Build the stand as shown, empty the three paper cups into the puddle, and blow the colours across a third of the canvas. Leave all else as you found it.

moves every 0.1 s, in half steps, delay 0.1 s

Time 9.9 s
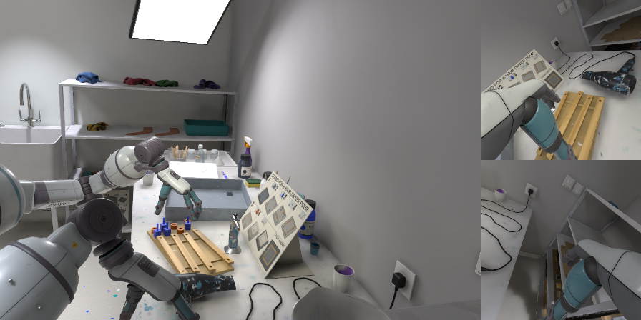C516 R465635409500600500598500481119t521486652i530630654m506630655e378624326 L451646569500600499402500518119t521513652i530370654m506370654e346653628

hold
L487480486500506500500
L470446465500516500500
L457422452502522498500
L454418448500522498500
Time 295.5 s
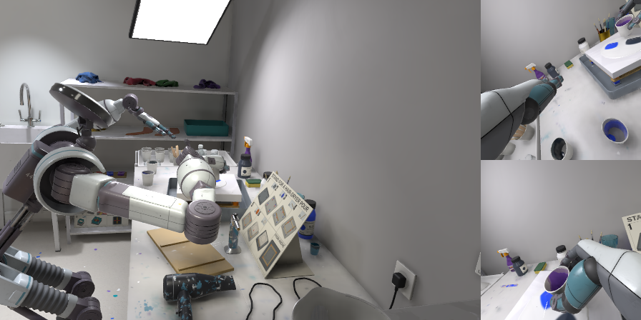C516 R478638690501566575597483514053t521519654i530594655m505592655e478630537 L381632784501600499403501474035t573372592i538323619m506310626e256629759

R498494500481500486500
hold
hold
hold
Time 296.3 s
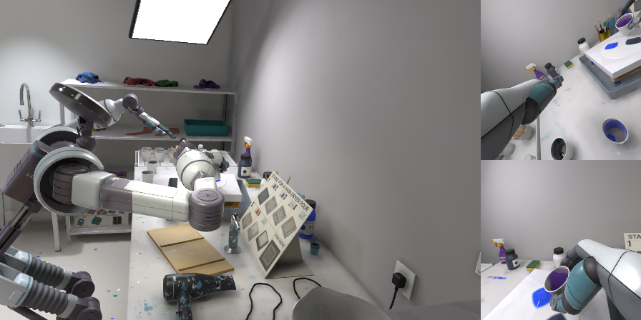C516 R478637690508576564595475517053t521520653i530594655m505592655e480625541 L381632784501600499403501474035t573372592i538323619m506310626e256629759

R496498503481500486500e504466528
R498498500488500492500
hold
hold
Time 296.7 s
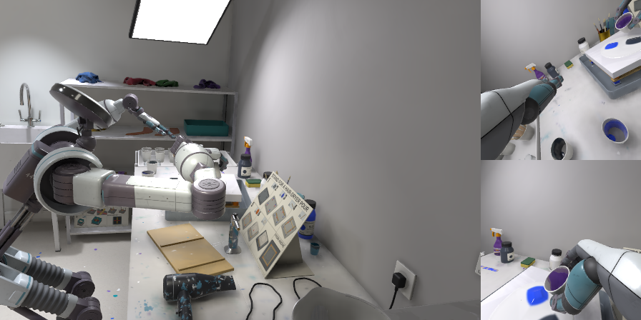C516 R477637690517583553592467522053t521520653i530594655m505592655e481618547 L381632784501600499403501474035t573372592i538323619m506310626e256629759

hold
hold
hold
hold
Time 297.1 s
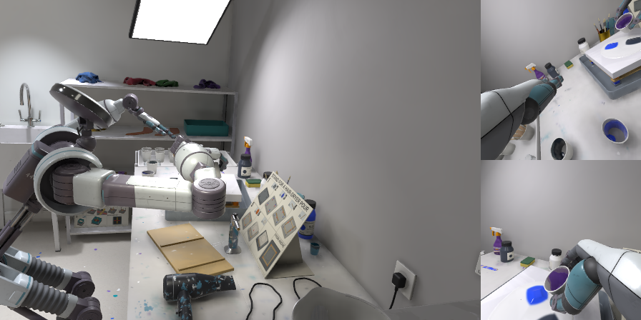C516 R477637690517583553592467522053t521520653i530594655m505592655e481618547 L381632784501600499403501474035t573372592i538323619m506310626e256629759

hold
hold
R498500502495500495500
R499500504487500488500
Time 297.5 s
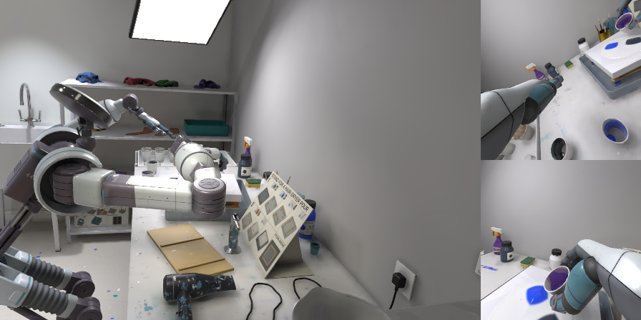C516 R477637690517583553592467522053t521520653i530594655m505592655e481618547 L381632784501600499403501474035t573372592i538323619m506310626e256629759

R495500507478500484500
R494502509473500479500
R494502509473500477500e500458547
R496502509473500477500e498456547
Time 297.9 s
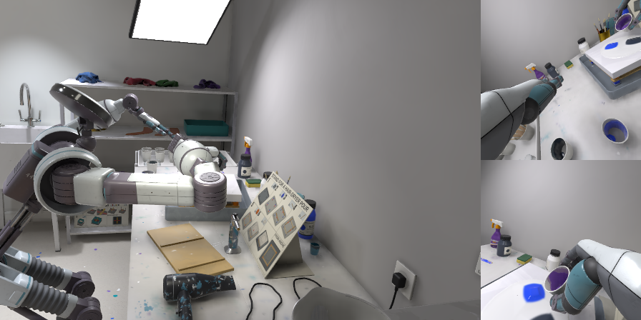C516 R477637691526587541588461527053t521520653i530594655m505592655e481614554 L381632784501600499403501474035t573372592i538323619m506310626e256629759

R496502509471500478500e498460547
R494504509471500478500e496464550
R492504512471500479500e493464555
R490506512471500479500t502504500e491462555
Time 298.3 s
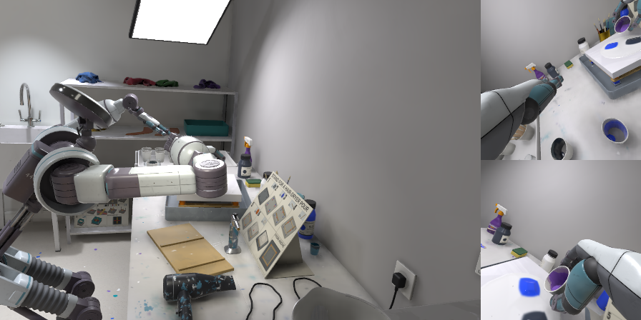C516 R477638692541588523580453536053t521520653i530594655m505592655e480605564 L381632784501600499403501474035t573372592i538323619m506310626e256629759

R490506510471500479500
R490506510471500479500
R490506512471500479500
R491508514471500478500e484468559
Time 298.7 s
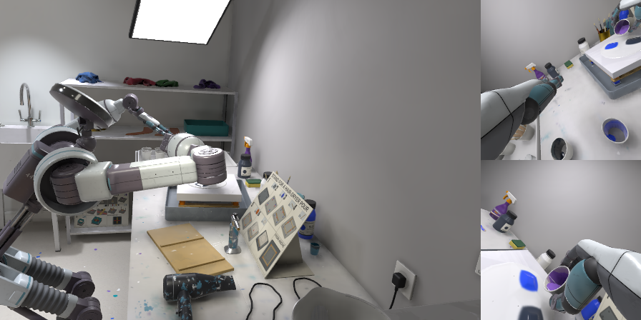C516 R475639693555584504573450547053t523519653i530594655m505592655e478598576 L381632784501600499403501474035t573372592i538323619m506310626e256629759

R491506514471500478500t499505500e480462559
R488506513471500479500e479468557
R490504512471502479500e479470555
R490506512471500479500e477474556
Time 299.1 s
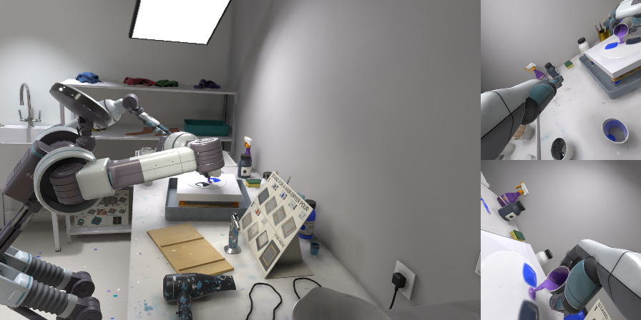C516 R474640695567573487565450558053t522520653i530594655m505592655e474591588 L381632784501600499403501474035t573372592i538323619m506310626e256629759

R491506514471500479500e475470554
R488504513473500479500
R490504510478500482500
R493502508483500487500
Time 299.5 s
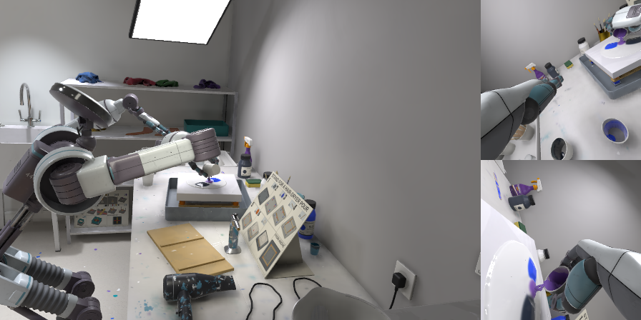C516 R472640698578557473557454568053t522520654i530594655m505592655e469585600 L381632784501600499403501474035t573372592i538323619m506310626e256629759

R497502505491500494500
R498500502495500497500
R500500500498500498500
R500500500498500498500
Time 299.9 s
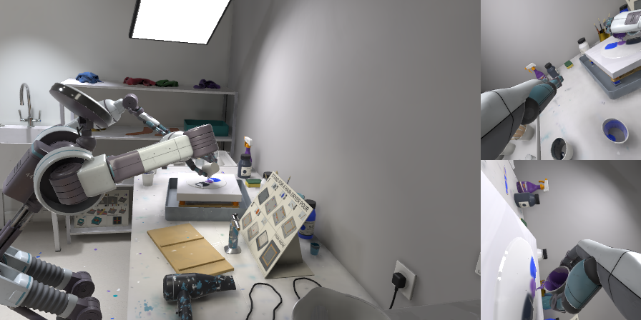C516 R472640699581549468555456571053t522520654i530594655m505592655e467583604 L381632784501600499403501474035t573372592i538323619m506310626e256629759

R498500502498500498500
R498500502498500498500
R498502502498500498500
R500500502498500498500
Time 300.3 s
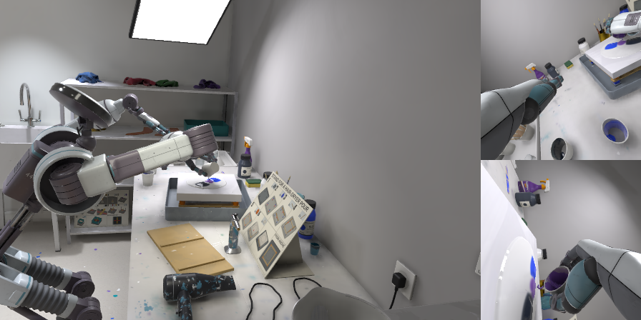C516 R472640699582548467554457572053t522520654i530594655m505592655e466583605 L381632784501600499403501474035t573372592i538323619m506310626e256629759

R500500502495500497500
R498500500
R498502500498500498500
R498502500498500498500
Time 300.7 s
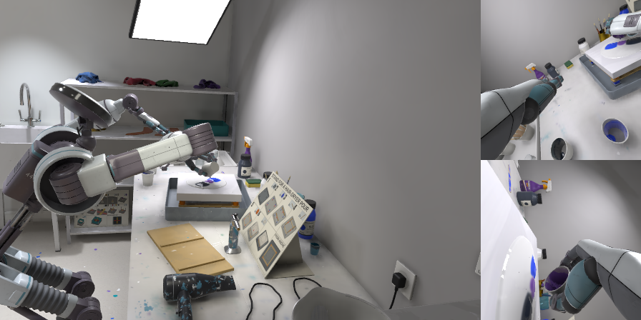C516 R471640699582546466553458573053t522520654i530594655m505592655e466583606 L381632784501600499403501474035t573372592i538323619m506310626e256629759

R500500502497500496500
R500500502497500496500
R498500502496500499500
R498500500496500499500
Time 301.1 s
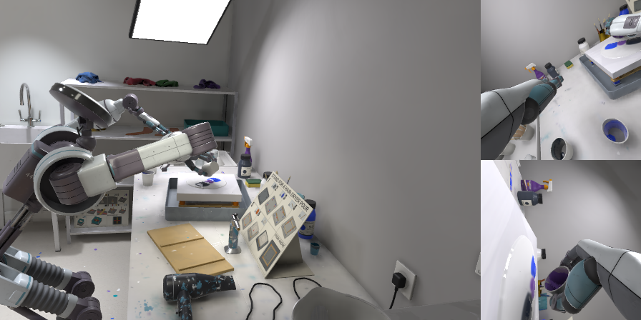C516 R471640699583543465553458574053t522520654i530594655m505592655e465582607 L381632784501600499403501474035t573372592i538323619m506310626e256629759

R498500500
R498502502498500498500
R498502502497500496500
R498500502497500496500e493492508
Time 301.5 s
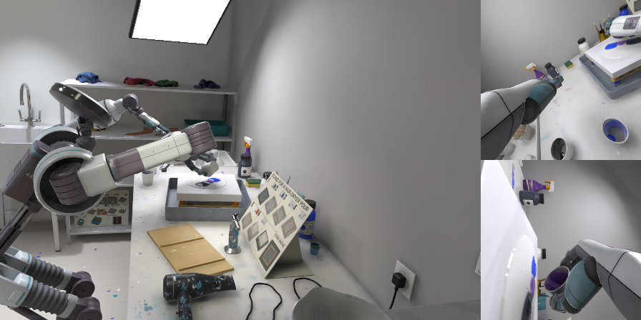C516 R471640699584542464552460575053t522520654i530594655m505592655e464582608 L381632784501600499403501474035t573372592i538323619m506310626e256629759

R498500500498500498500e495488503
R500500500496500499500e496494503
R500500500
R500502500498500498500
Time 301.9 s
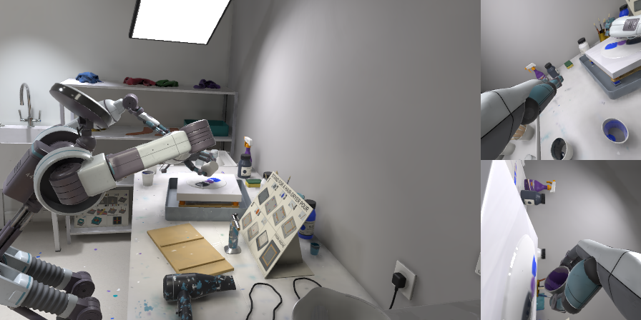C516 R471640700584539463551461576053t522520654i530594655m505592655e463581610 L381632784501600499403501474035t573372592i538323619m506310626e256629759

hold
Rt499504499
hold
hold
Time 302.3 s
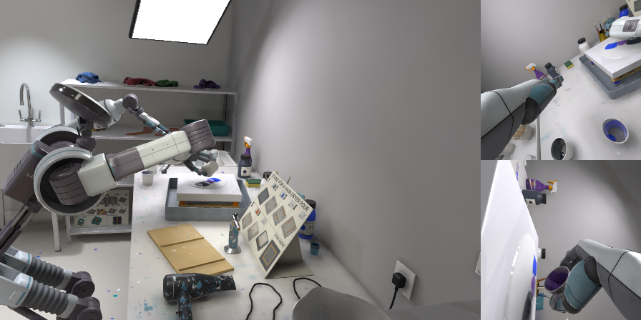C516 R471641700585538463551461577053t522520653i530594655m505592655e463581610 L381632784501600499403501474035t573372592i538323619m506310626e256629759

hold
hold
hold
hold
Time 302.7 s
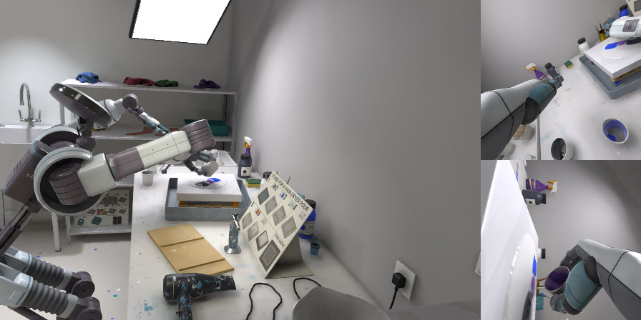C516 R471641700585538463551461577053t521520653i530594655m505592655e463581610 L381632784501600499403501474035t573372592i538323619m506310626e256629759

R502498498507500505500
R505496495516498509500
R510496490524498515500
R511496485528498519500e527520452
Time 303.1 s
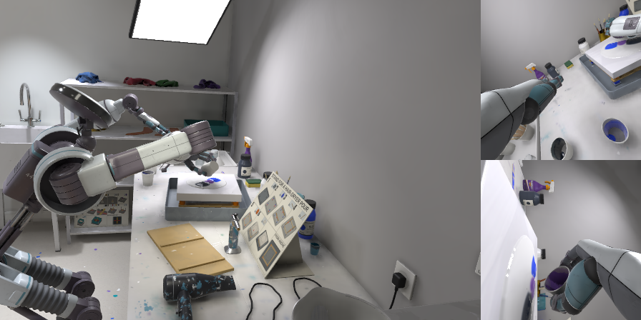C516 R471640699584543466552458574053t521520653i530594655m505592655e465582607 L381632784501600499403501474035t573372592i538323619m506310626e256629759

R511496485531500520500e526520450
R509494486531500520500e527524445
R512494487531500522500e527528443
R512494487531500522500e525526442
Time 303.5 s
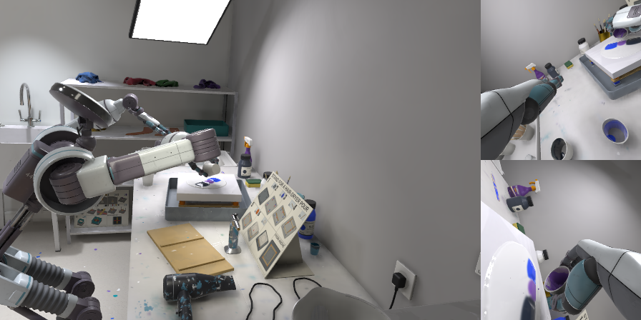C516 R473640697575563479559450563053t521520653i530594655m505592655e472588593 L381632784501600499403501474035t573372592i538323619m506310626e256629759

R511494485529500522500
R511496485529500521500
R512490487531500520500
R512494487531500522500e517534443
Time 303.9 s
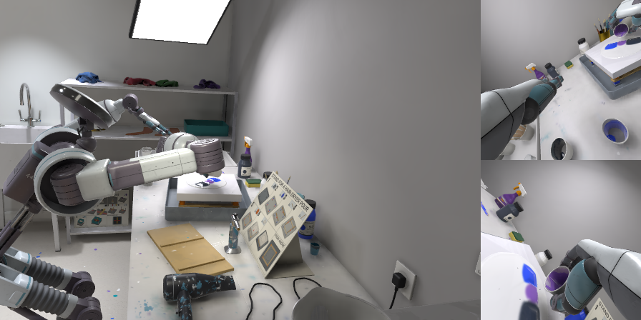C516 R475639695565576493567448553053t521520653i530594655m505592655e476593584 L381632784501600499403501474035t573372592i538323619m506310626e256630759

R510494488529500522500e515532444
R510494488529500522500e511532447
R510494490531500522500e511536445
R510494490531500522500e509536445
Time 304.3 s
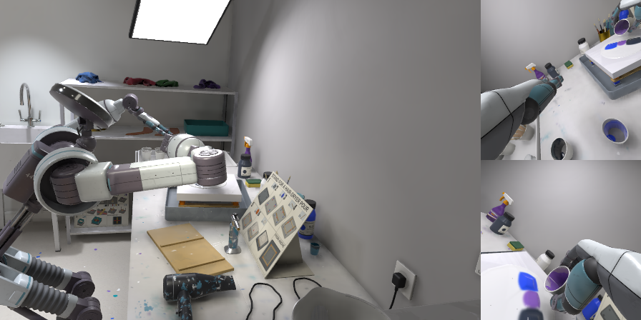C516 R477638693549586514577450540053t521520653i530594655m505592655e480602569 L381632784501600499403501474035t573372592i538323619m506310626e256629759

R510494488529498522500e507538443
R510484490529498521500t501504500m501499500e505530444
R506460491521500514500e500506463
R503430495512500508500e498480480
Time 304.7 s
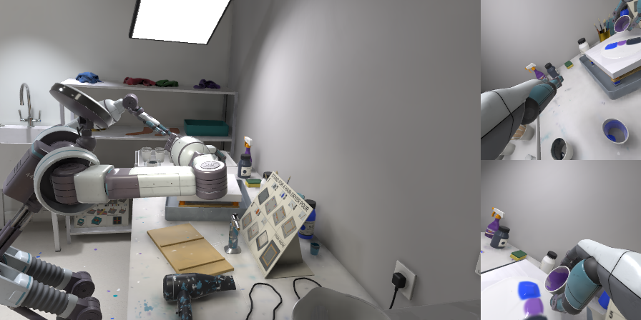C516 R478636691536587533584455530053t521520653i530594655m506592655e481608559 L381632784501600499403501474035t573372592i538323619m506310626e256629759

R500404500505500503500e495458495
R502396500502500502500e493448497
R508394490e492448491
R519400476e491454477 Le500498500
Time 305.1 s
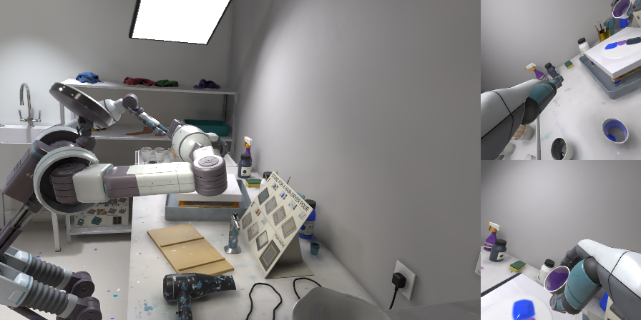C516 R478616691533587536585456528053t521520653i530594655m506592655e479598557 L381632784501600499403501474035t573372592i538323619m506310626e256629759

R536414456504502501500e492470451
R548442437509504504500e493492426
R559466422515508505500e493516407
R566486413518508507500e489530398
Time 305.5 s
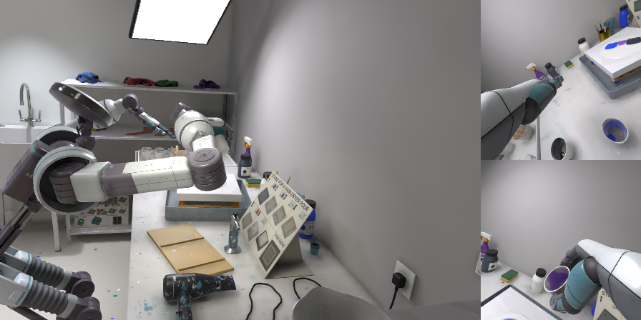C516 R486599681532586540587456524053t521520653i530594655m506592655e478595542 L381632784501600499403501474035t573372592i538323619m506310626e256629759

R569498412516508507500e487540399
R567498412516508507500e481532400
R565504411514508507500e475534401
R565502411513508505500e471530408
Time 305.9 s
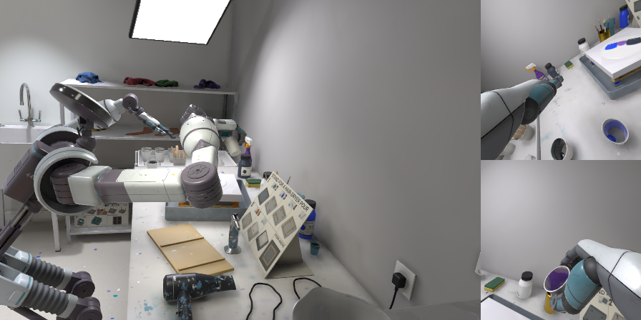C516 R499598664531583547590458515053t521520653i530594655m506592655e475601526 L381632784501600499403501474035t573372592i538323619m506310626e256629759

R567500412513508505500e469532410
R567500412513506505500e464526416
R567504412513506505500e460524416
R567496412515508505500
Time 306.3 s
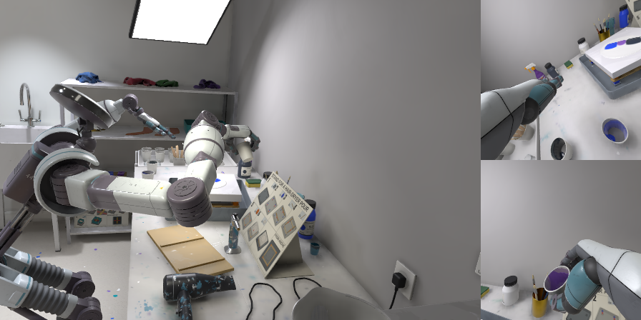C516 R515598643530579554592461505053t521520653i530594655m506592655e466608502 L381632784501600499403501474035t573372592i538323619m506310626e256629759

R565502411516508507500
R566502413514508507500
R567502412513508505500e459512441
R567502412513508505500e457506442
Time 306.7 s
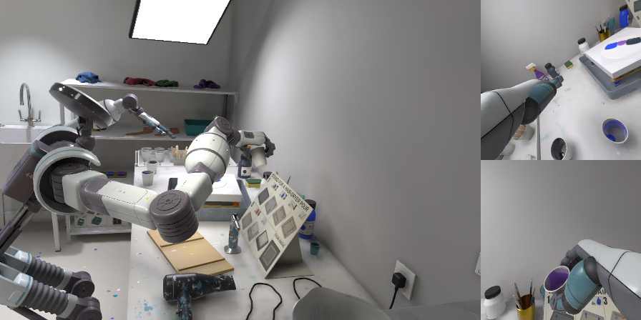C516 R529598624529574561594466496053t521520653i530594655m506592655e457613488 L381632784501600499403501474035t573372592i538323619m506310626e256629759

R566500413515506505500
R566500413515506505500
R567502412513508505500
R567502412513508505500t502504500
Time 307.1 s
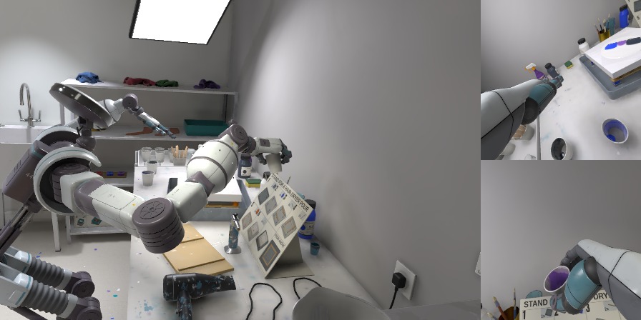C516 R542598608529569566595470489053t521520653i530594655m506592655e451614480 L381632784501600499403501474035t573372592i538323619m506310626e256629759

R566502413513508505500
R566502413515508505500e474502473
R566502413515508505500e479498480
R567500412513508505500e485500485
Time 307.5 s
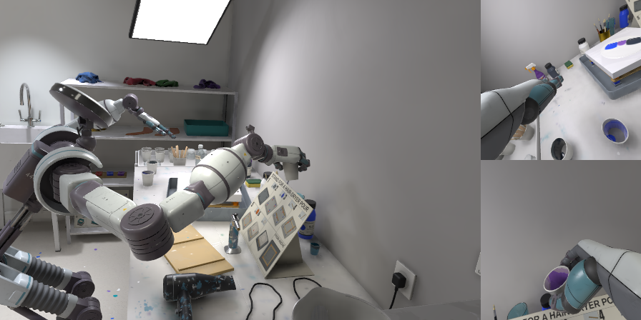C516 R556598589530563572595476481053t523520653i530594655m506592655e445616474 L381632784501600499403501474035t573372592i538323619m506310626e256629759

R567502412513508505500
R566502413513508505500
R566502413513508505500
R566500413515508505500t499504499
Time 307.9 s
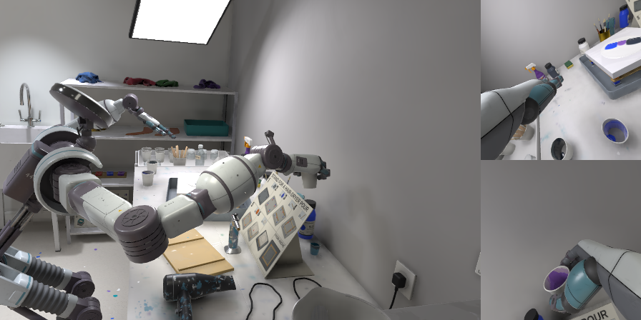C516 R571598570531557576595483474053t523520653i530594655m506592655e443616472 L381632784501600499403501474035t573372592i538323619m506310626e256629759

R566502413513508505500
R566504413514508507500e510496508
R566508415516510507500
R564514417518510507500
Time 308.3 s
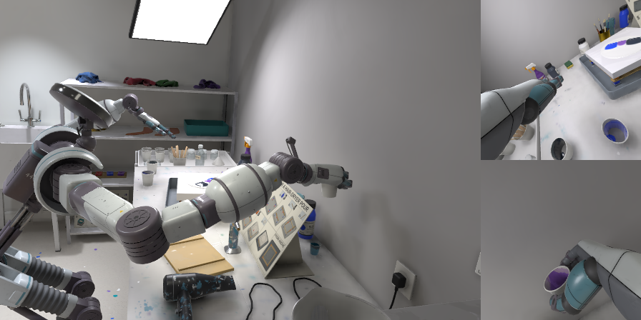C516 R585598552532550581594490468053t522520653i530594655m506592655e444616473 L381632784501600499403501474035t573372592i538323619m506310626e256629759

R560540424513508505500
R552564434509508504500
R534586456
R519592476
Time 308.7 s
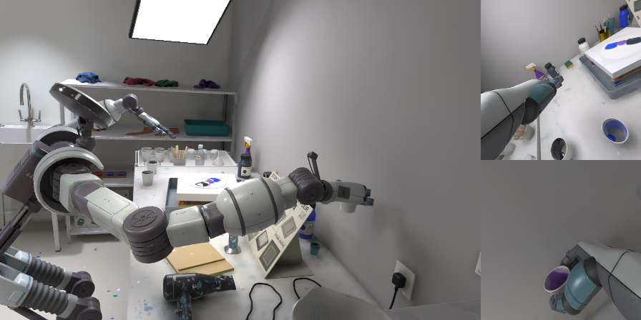C516 R598608534535543584593499462053t522520653i530594655m506592655e447620476 L381632784501600499403501474035t573372592i538323619m506310626e256629759

R508562490
R502522498
R498500500500500500500
R498498500
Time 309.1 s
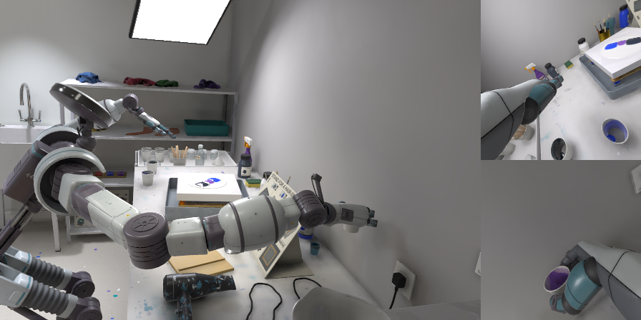C516 R600619532535542583592498462053t522520653i530594655m506592655e446622475 L381632784501600499403501474035t573372592i538323619m506310626e256629759

hold
hold
R500546502e497500495
R500590502
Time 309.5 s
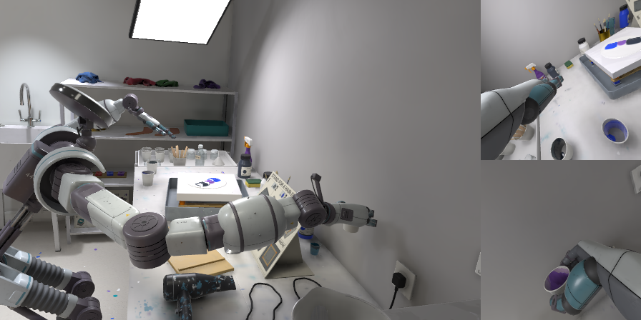C516 R600619532535542584592498462053t522520653i530594655m506592655e446622475 L381632784501600499403501474035t573372592i538323619m506310626e256629759

R502612500
R502614498
R500612500
R500610500
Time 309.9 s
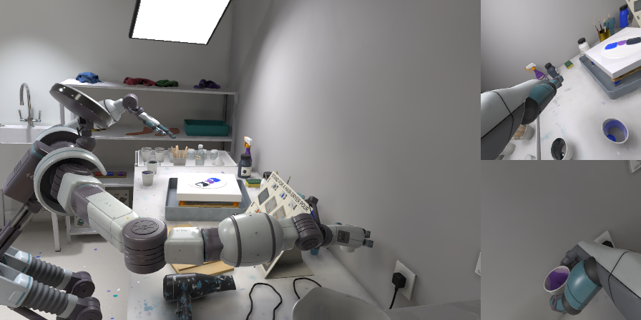C516 R600643532535542583592498462053t522520653i530594655m506592655e445628474 L381632784501600499403501474035t573372592i538323619m506310626e256629759

R500608500
R500608500
R500598500e504536511
R500584500e504532511
